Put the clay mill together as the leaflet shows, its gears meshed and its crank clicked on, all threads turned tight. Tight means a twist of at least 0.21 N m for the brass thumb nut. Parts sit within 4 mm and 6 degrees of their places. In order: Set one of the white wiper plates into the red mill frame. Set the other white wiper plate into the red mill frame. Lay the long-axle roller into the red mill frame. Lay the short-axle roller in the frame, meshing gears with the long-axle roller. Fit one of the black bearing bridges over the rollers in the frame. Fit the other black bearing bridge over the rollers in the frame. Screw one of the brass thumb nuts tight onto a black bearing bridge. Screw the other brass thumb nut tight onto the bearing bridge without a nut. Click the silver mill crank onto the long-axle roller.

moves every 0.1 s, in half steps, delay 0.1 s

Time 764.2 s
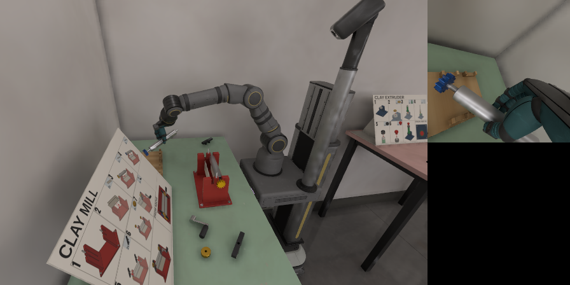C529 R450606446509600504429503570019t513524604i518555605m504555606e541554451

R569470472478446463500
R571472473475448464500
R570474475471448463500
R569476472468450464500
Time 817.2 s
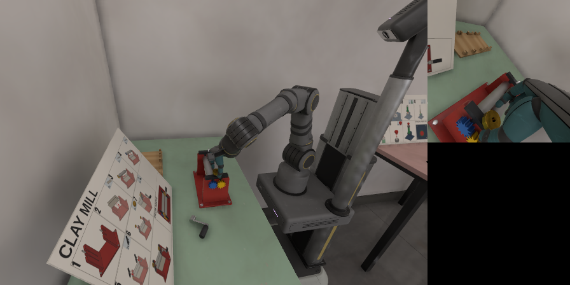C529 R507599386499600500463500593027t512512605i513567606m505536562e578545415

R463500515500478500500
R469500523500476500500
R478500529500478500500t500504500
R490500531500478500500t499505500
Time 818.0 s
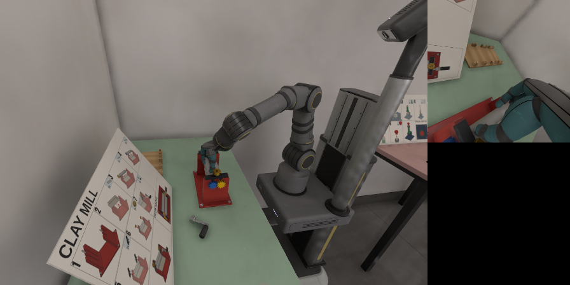C529 R502599392500600500441500581023t520516604i513567606m505536562e581543419

R528500496500476500500t489496500
R524502484500476500500t491493501
R517502476500476500500t495491501
R508500472500476500500t499492501
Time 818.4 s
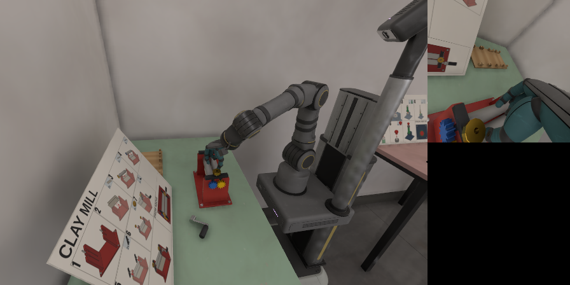C529 R506599392499600500431500572022t507517604i513567606m505536562e588542422

R498498468500476500500t501493500
R487500471500476500500t503495500
R479500473500476500500t505497500
R472500480500478500500t506500501
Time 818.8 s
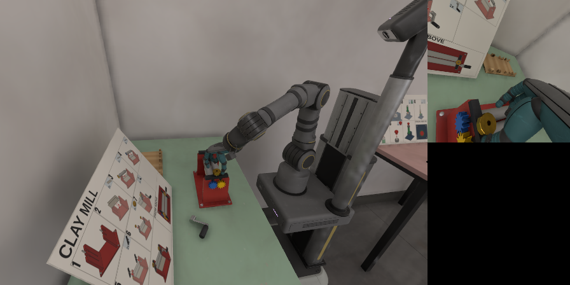C529 R506600387499600500421499562031t507508604i513567606m505536562e589542422

R469500490500478500500t506502501
R468500502500478500500t505505501
R471500513498478499500t503507500
R477498521498478499500t500508500
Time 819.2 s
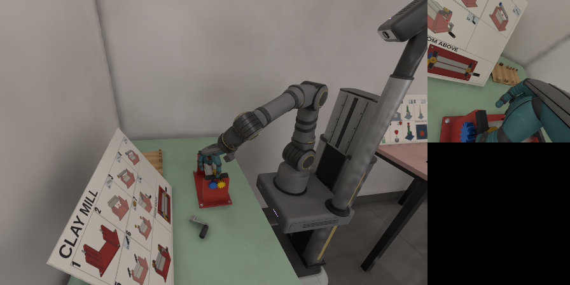C529 R502600384500600501415499552034t514505605i513567606m505536562e587542421

R486500527500478500500t498509499
R497500528500476500500t495509499
R508500529500476500500t492508499
R516502524500476500500
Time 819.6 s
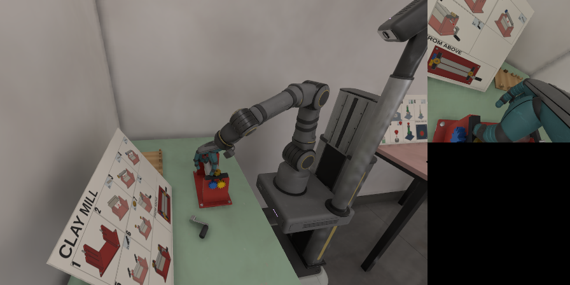C529 R499599387500600500408500539024t522515604i513567606m505536562e589542422

R524502515500476500500t488498500
R528504501500476500500t489493501
R530502490500476500500t491490501
R524502480500476500500t495488501
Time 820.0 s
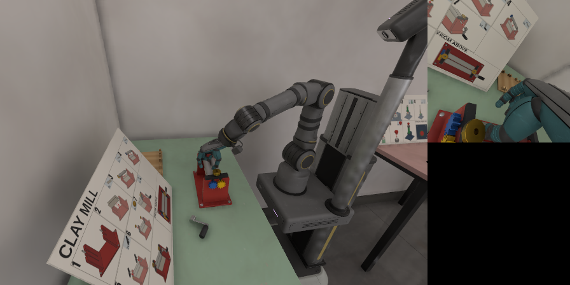C529 R502599390499600500404499526017t509522603i513567606m505536562e595541425

R517500473500476500500t500489501
R504500470498478499500t503492501
R497500467498478499500t504495501
R487500471500478500500t505499500
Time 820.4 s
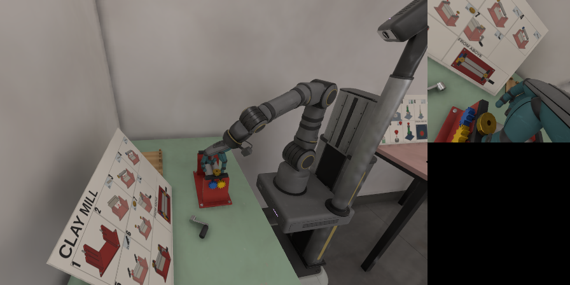C529 R505600385499600500401499513031t507508604i513567606m505536562e597541426

R480500476500478500500t505501500
R473500486500478500500t505504500
R468500494498476499500t504507500
R471500505500476500500t502508500
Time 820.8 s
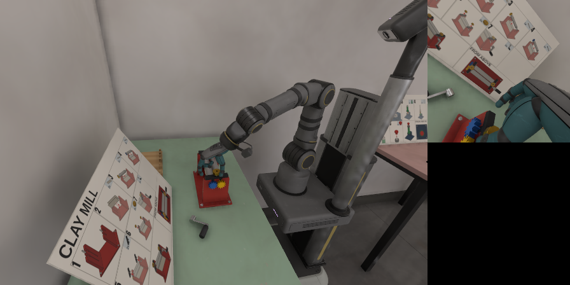C529 R502600381500600500400500500035t514504604i513567606m505536562e595541425

R473500516500476500500t499510500
R483500524500478500500t496511500
R493502531500478500500t493509500
R502502532500476500500t491508500
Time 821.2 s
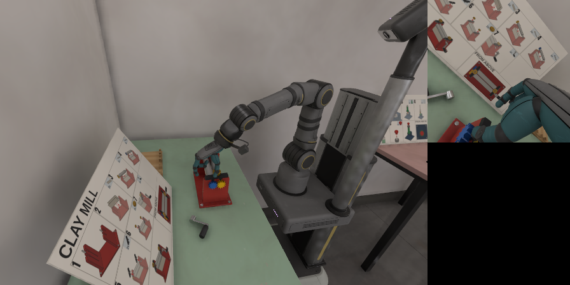C529 R499600382500600500401500486027t524512604i513567606m505536562e593541425

R513502529500476500500t486502500
R524502517500476500500t487495500
R531502507500476500500t489491500
R531502496500476500500t494488501
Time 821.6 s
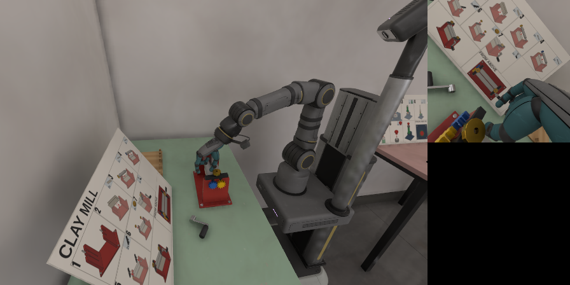C529 R500600386499600500403499475015t512524603i513567606m505536562e596541427

R528502485500476500500t498488501
R522500476500476500500t502491501
R515500472501478498500t504494500
R504500470499478497500t506497500
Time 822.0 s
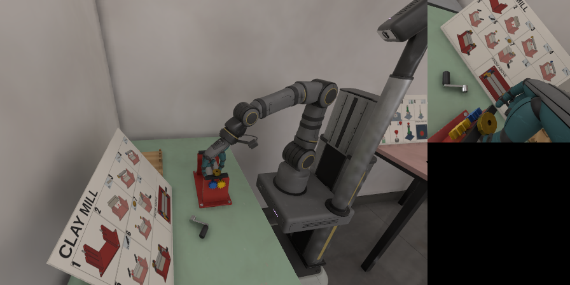C529 R505600383499600500408499460030t506509604i513567606m505536562e599542429

R493500470500478500500t506500500
R484500473500476500500t505503500
R478500479500476500500t504506501
R473500490498476499500t502508500
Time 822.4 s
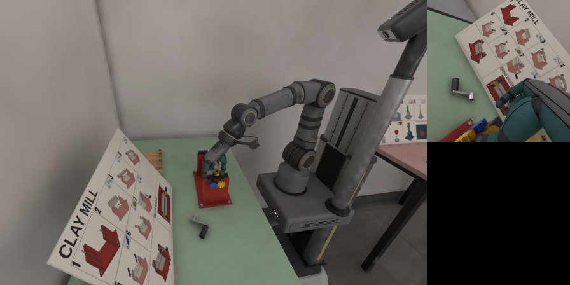C529 R505600378500600500414500448035t514504604i513567606m505536562e596541428

R471500501498478499500t499510500
R473500514500478500500t496512500
R479502522500478500500t492510500
R487502529500476500500t491508500
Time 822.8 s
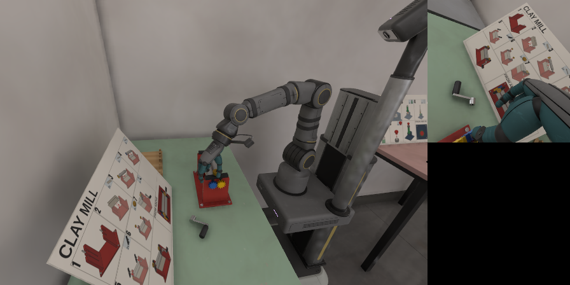C529 R502600377500600500421500439030t523509604i513567606m505536562e592542426

R496502533500476500500t486503500
R510502530500476500500t486495500
R521502523499476502500t489490501
R529502513499476502500t494487501
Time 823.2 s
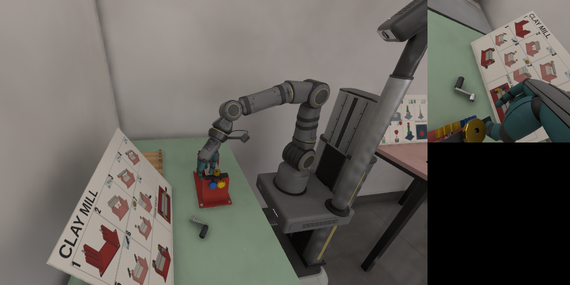C529 R501600382500600500431500428015t510524603i513567606m505536562e591542426

R533500504500476500500t498488501
R527500498500480500500t502491500
R517500496t504494500
Rt505497500
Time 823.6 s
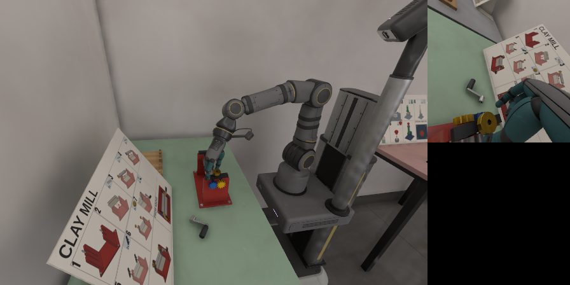C529 R506600382499600500441499419030t506510604i513567606m505536562e593541428

Rt505502501
Rt504504501
hold
R502498497t502504500
R508498486501498498500
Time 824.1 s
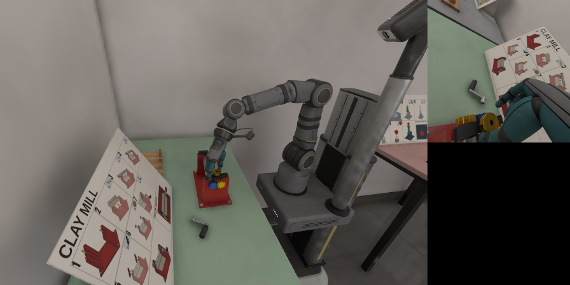C529 R507600382499600500442499419030t511509605i513567606m505536562e594541428

R509498477501496498500t502504500
R504498470500494500500t503505500
R496500469500494500500t503507500
R485500472500494500500t502509499
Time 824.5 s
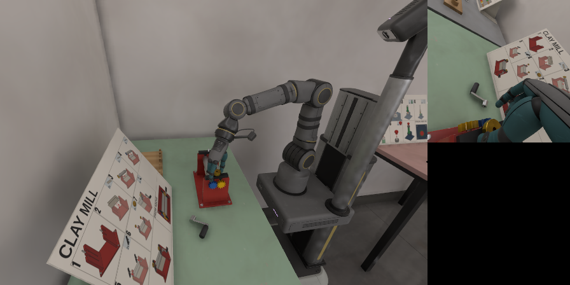C529 R508600379500600500443500418032t512507605i513567606m505536562e594541428

R474500482500494500500
R466500493500494500500t497509499
R467500508t495507499
R470500519500494500500t492504499
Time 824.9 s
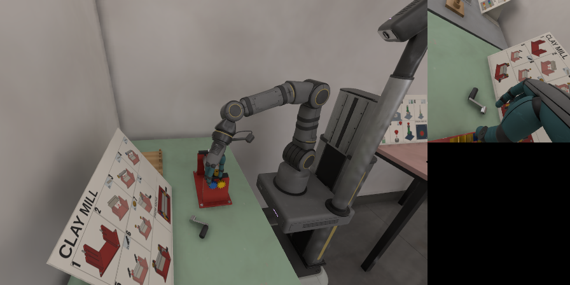C529 R506600375500600500446500416025t520514604i513567606m505536562e590542425

R479500527t491500500
R489502533500494500500t491495501
R502502532499494502500t493492501
R513502529500494500500t495489501
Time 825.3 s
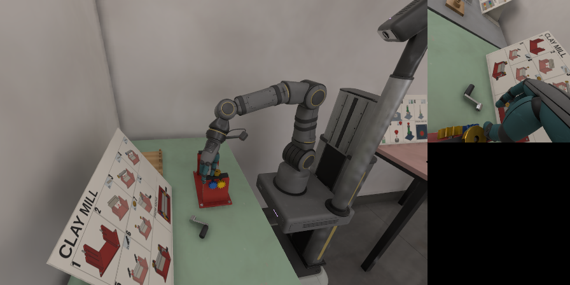C529 R502600377500600500448500415016t514523603i513567606m505536562e587542424

R524502522500494500500t498488501
R529502513500494500500t501488501
R531500500500494500500t504491501
R526500488t505495501
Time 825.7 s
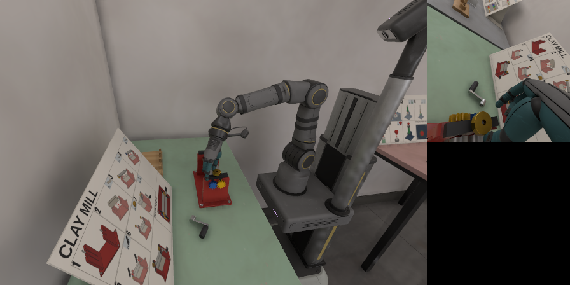C529 R505600382500600500451500413027t506512604i513567606m505536562e590542426

R520500479500496500500t505498501
R510500473498494499500t505501500
R499500471t504503500
R487500471500494500500t502505500
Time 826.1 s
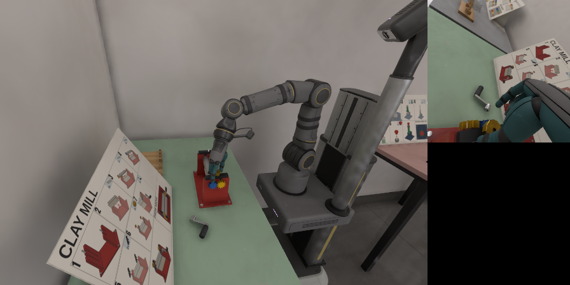C529 R508600380499600500453500412034t511505605i513567606m505536562e592541427

R478500479500494500500t500507500
R471500489500494500500t498509500
R467500503500494500500t495510500
R467500515500494500500t492510500
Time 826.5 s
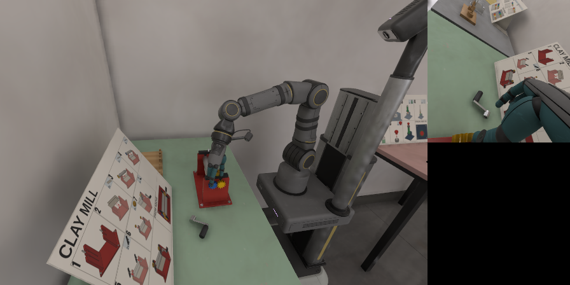C529 R507600375500600500457500410033t519506605i513567606m505536562e588542425

R471500524t491508500
R480500532500494500500t487503500
R494502536500494500500t486496500
R508502536500492500500t486490500
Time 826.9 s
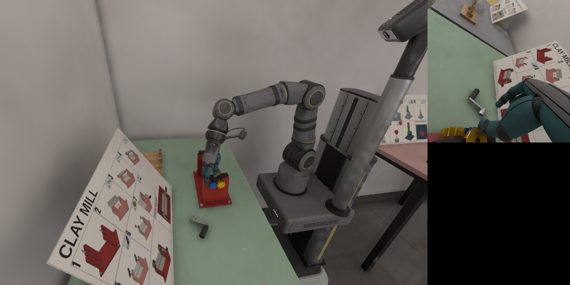C529 R503600377500600500459500409015t519524603i513567606m505536562e585542424

R518502528t489485501
R527502517500494500500t495483501
R530500504500494500500t500487501
R528500493500494500500t504492500
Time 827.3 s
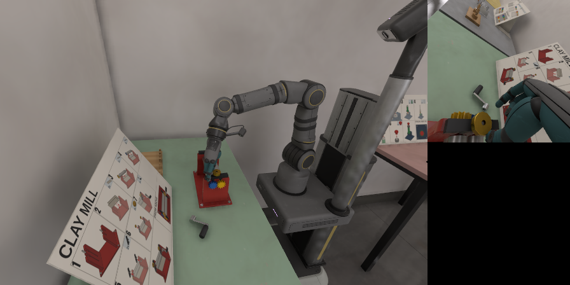C529 R505600381500600500462500407025t504514603i513567606m505536562e587542425

R522500483500494500500t505496500
R513500475500494500500t507502501
R504500470500494500500t507505501
R493500470500494500500t506508501
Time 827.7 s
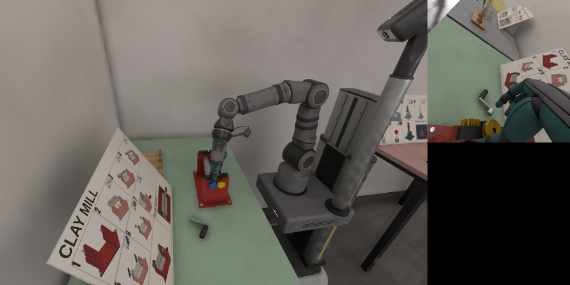C529 R509600379500600500466500406035t508504604i513567606m505536562e590542426

R482500475t504511501
R472500485500496500500t501513500
R466500498500494500500t497513500
R466500510t493511499
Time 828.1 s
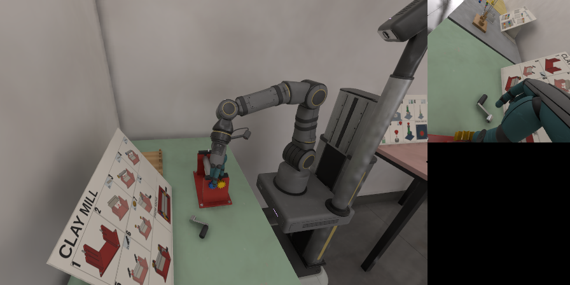C529 R508600375500600500468500405031t520508605i513567606m505536562e587542424

R470500522499494502500t491507499
R479500530499494502500t489501500
R492500532500494500500t490495500
R503500533500494500500t492491501
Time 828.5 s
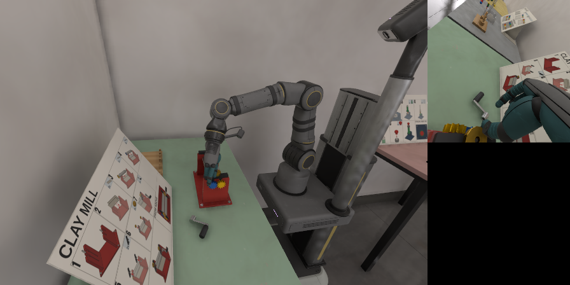C529 R504600376500600500471500404016t517523603i513567606m505536562e583543423

R515502528500494500500t495487501
R524502522500494500500t499485501
R526500516t502486501
R519500514t506489501
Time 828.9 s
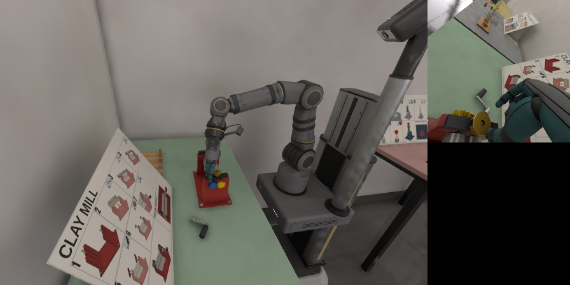C529 R505600381499600500475500403022t505517603i513567606m505536562e585542424

R511498516t507494501
R505500519t505500501
R501500517t503504501
Rt501505500
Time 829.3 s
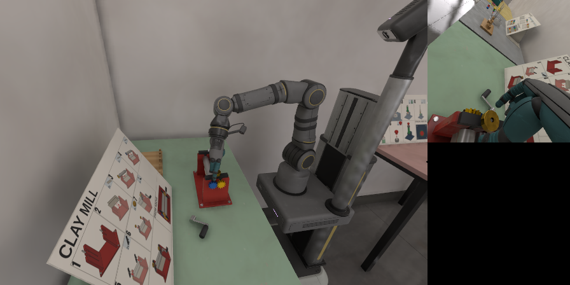C529 R508600383500600500476500403033t511506604i513567606m505536562e587542425

hold
R499500502t500502500
Rt500501500
hold
R499500497
R497502489
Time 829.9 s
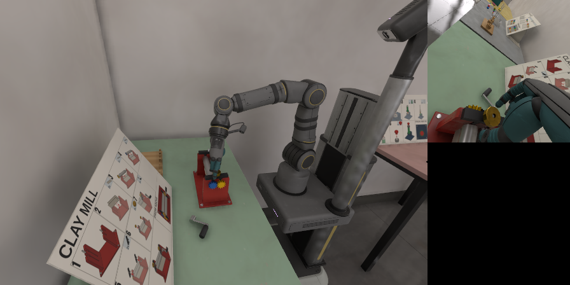C529 R508600385500600500476500403028t513511605i513567606m505536562e588542426

R501504479
R510502473
R516500470
R515498467
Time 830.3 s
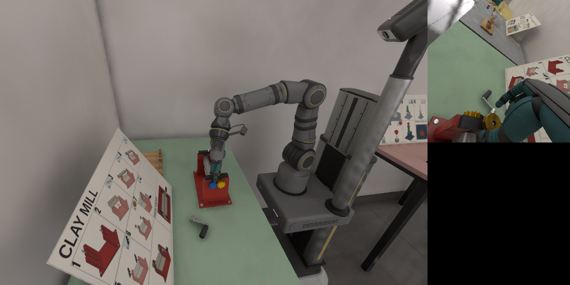C529 R509601381500600500476500403029t513510605i513567606m505536562e587542425

R505500465t500503500
R492500464t500505500
R479500473t499507500
R468500483
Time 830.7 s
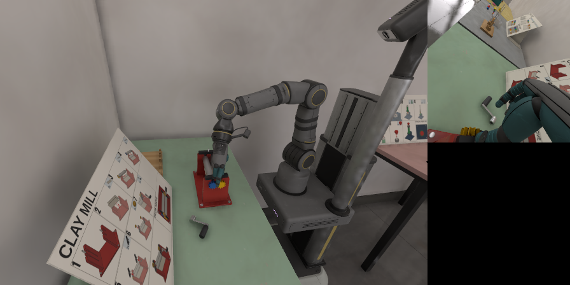C529 R510600376500600500476500403032t516507605i513567606m505536562e588542425

R463500499t495507499
R461500509t491509499
R467500519t489509499
R472500527499498502500t485508500
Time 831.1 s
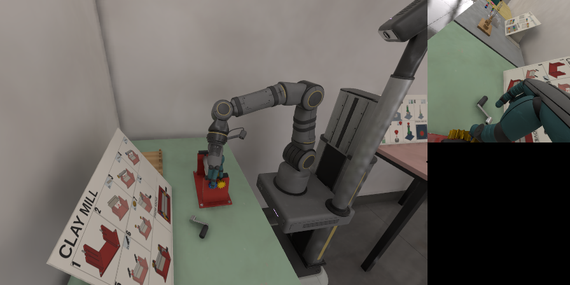C529 R507600374500600500475500403030t526509604i513567606m505536562e584543423

R480500532t482506500
R490500536t478503500
R500500535t475500500
R507502530t472493501
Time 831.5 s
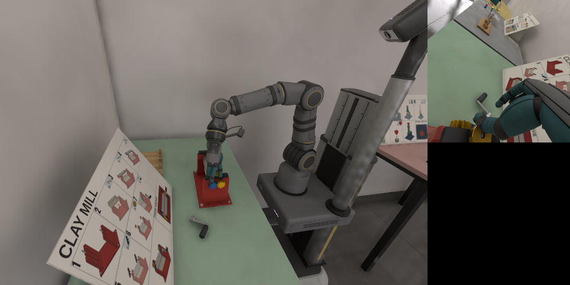C529 R506600378500600500475500403015t531524602i513567606m505536562e583543423

R509502527t471487502
R504502528t471481501
R497502531t470476500
R491502537t469471499
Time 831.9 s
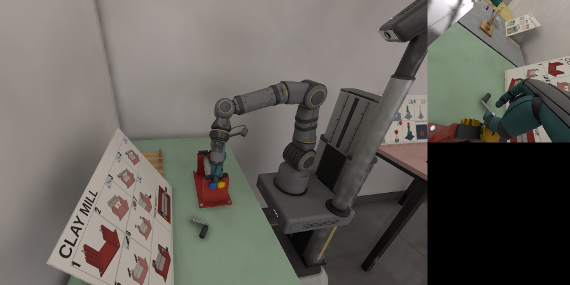C529 R509600379500600499476500403006t521533600i513567606m505536562e587542425

R489500538t468466499
R485500535t468460498
Rt467456496
Rt482478494
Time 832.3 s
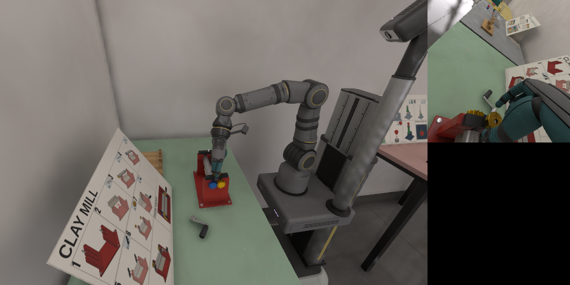C529 R509600384499600500475500403033t499506603i513567606m505536562e588542426

Rt514506503
Rt522516506
Rt519516505
Rt510510501
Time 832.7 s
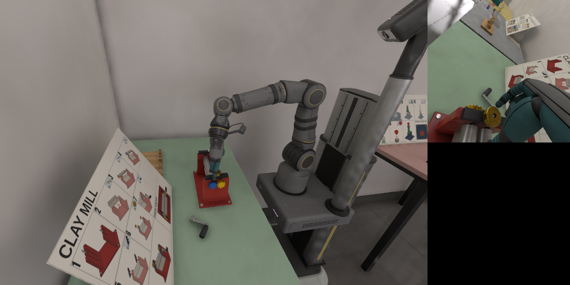C529 R508601384500600500476500403034t506505604i513567606m505536562e587542426

R500500500
hold
hold
hold
hold
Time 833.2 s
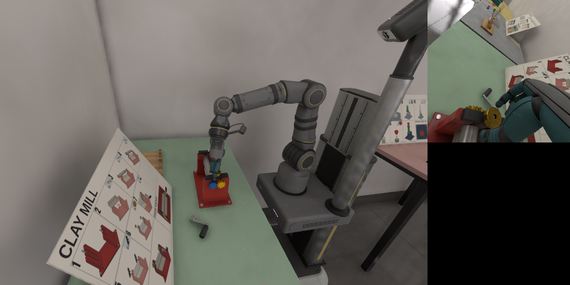C529 R508601384500600500476500403027t512512604i513567606m505536562e587542425

R499498494
R498498487
R506498478
R514500473
R517500468
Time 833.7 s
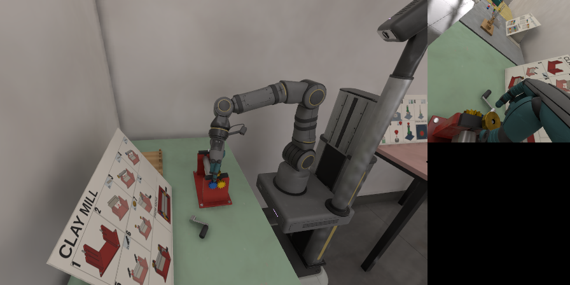C529 R508601382500600500476500403027t512512604i513567606m505536562e587542425

R512500465
R499500464t501504500
R486500466t501507500
R471500478t499508500
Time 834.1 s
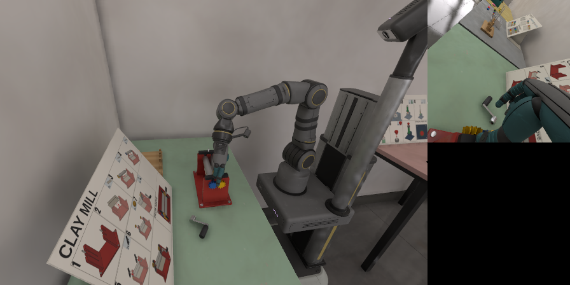C529 R511601376500600500476500403031t515508605i513567606m505536562e588542425

R466500491
R464500506t494505500
R466500517t491504500
R474502526t490499500
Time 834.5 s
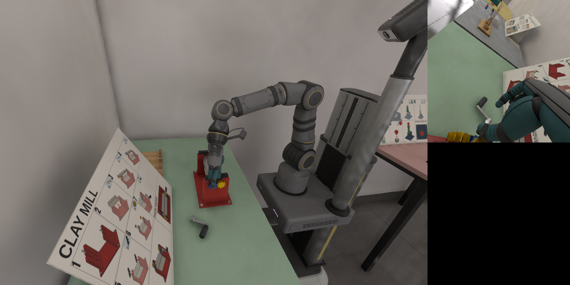C529 R506600374500600500476500403021t518518604i513567606m505536562e584543423

R485502533t492495500
R498502534t494491500
R508502533t497488500
R519500526t500487501
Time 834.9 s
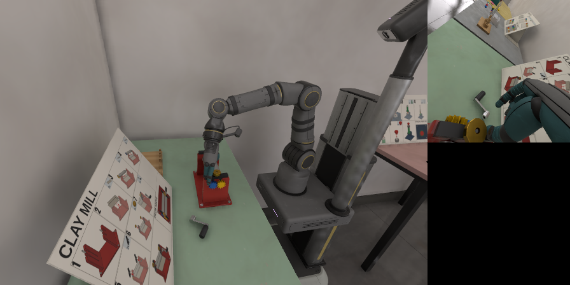C529 R504600378500600500476500403019t507520603i513567606m505536562e582543423

R527500517t503488501
R531500507t506486501
R532500494t510489501
R524500480t509496500
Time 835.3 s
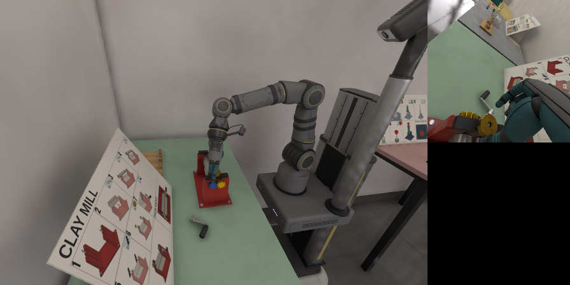C529 R507601381500600500476500403031t505508604i513567606m505536562e586542425

R512500472t507501500
R499500471t504503500
R486500473t502505500
R477500481t500506500
